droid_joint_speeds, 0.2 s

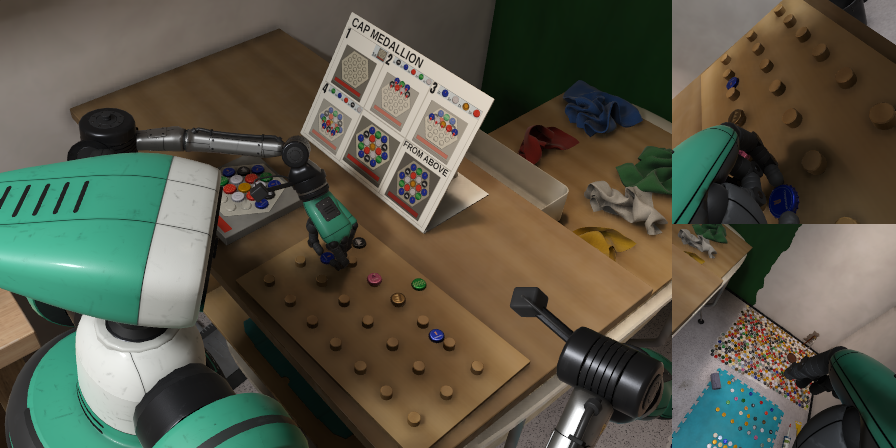R joints 34 106 13 103 106 -87 16, 409 -422 1225, 0 0 -100, 100 0 0, 96, tips 15 -12 123, 21 106 124, 4 106 125, -13 107 122, -28 104 102. L joints 88 67 -86 105 113 -61 -54, 464 197 887, 0 2 -100, -11 99 2, 13, tips 17 -27 107, 17 -66 108, 7 -44 66, -10 -42 59, -22 -41 53. Torso joints 223. Base. Camera -70 -586 1914, 41 58 -70, 82 -57 0

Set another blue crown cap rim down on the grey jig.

[0.03, -0.01, -0.01, 0.01, -0.01, -0.01, 0.00, 0.00, 0.000, 0.000, 0.000, 0.000, 0.000, 0.000, 0.000, 0.000, 0.000, 0.000, 0.000, 0.000, 0.000, 0.000, 0.000, -0.07, 0.52, 0.07, -0.04, 0.27, -0.23, -0.57, 0.90, 0.000, 0.000, 0.000, 0.000, 0.000, 0.000, 0.000, 0.000, 0.000, 0.000, 0.000, 0.000, 0.000, 0.000, 0.000, 0.000, 0.000, 0.000, 0.00]
